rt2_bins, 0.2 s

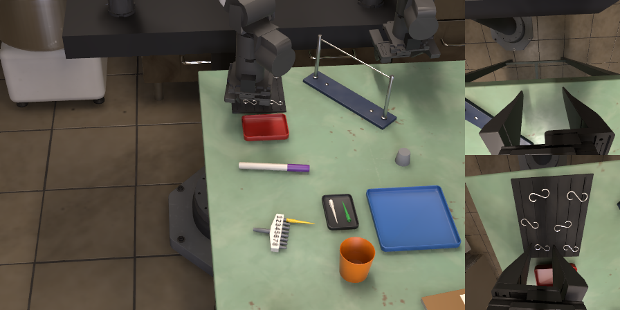R 420 -27 16, 4 -1 -100, 18 98 0, 39. L 308 299 31, -4 2 -100, -5 100 3, 75. Camera 1648 -173 1043, -72 6 -69, 8 100 1

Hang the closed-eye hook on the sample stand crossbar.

0 128 129 128 130 126 127 140 128 128 128 128 128 128 0
